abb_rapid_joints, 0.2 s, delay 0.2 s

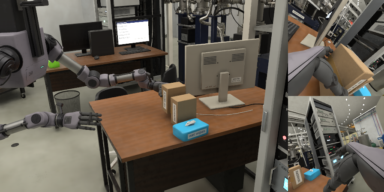R joints -32 10 139 158 19 -98, 409 -162 923, 81 45 -37, 59 -65 48, 96, tips 15 -12 123, 26 105 124, 5 106 125, -16 106 122, -40 102 103. L joints 37 16 59 72 -41 19, 747 267 881, 39 -87 -29, -91 -41 0, 96, tips 15 11 121, 27 -118 115, 5 -117 119, -17 -116 115, -42 -111 97. Torso joints 390. Base. Camera 795 -1259 1460, -12 93 -36, 99 11 -5
T_ROB_R: MoveAbsJ [-32.1,9.9,138.5,158.4,18.9,-98.4], vmax, fine, tool0;
T_ROB_R: g_MoveTo 96.0;
T_ROB_R: Set_thumb [15.0,-12.1,123.1];
T_ROB_R: Set_index [25.9,105.4,124.4];
T_ROB_R: Set_middle [5.0,106.3,125.3];
T_ROB_R: Set_ring [-16.1,106.2,121.7];
T_ROB_R: Set_little [-39.7,102.0,103.2];
T_ROB_L: MoveAbsJ [37.4,15.6,59.2,71.5,-40.9,18.7], vmax, fine, tool0;
T_ROB_L: g_MoveTo 96.0;
T_ROB_L: Set_thumb [15.1,10.7,121.4];
T_ROB_L: Set_index [27.4,-117.9,114.5];
T_ROB_L: Set_middle [5.0,-116.8,119.0];
T_ROB_L: Set_ring [-17.1,-116.2,115.4];
T_ROB_L: Set_little [-41.7,-111.0,97.0];
Set_torso [389.9];
Set_base [0.0,0.0,0.0];

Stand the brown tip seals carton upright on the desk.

T_ROB_R: MoveAbsJ [-32.1,9.7,138.4,158.6,18.8,-98.7], vmax, fine, tool0;
T_ROB_L: MoveAbsJ [27.3,17.4,80.6,52.1,-48.7,36.5], vmax, fine, tool0;
T_ROB_L: Set_thumb [16.7,-13.6,125.2];
T_ROB_L: Set_index [28.4,-112.9,116.5];
T_ROB_L: Set_middle [4.0,-104.8,122.0];
T_ROB_L: Set_ring [-17.2,-107.4,118.4];
T_ROB_L: Set_little [-41.8,-111.1,97.2];
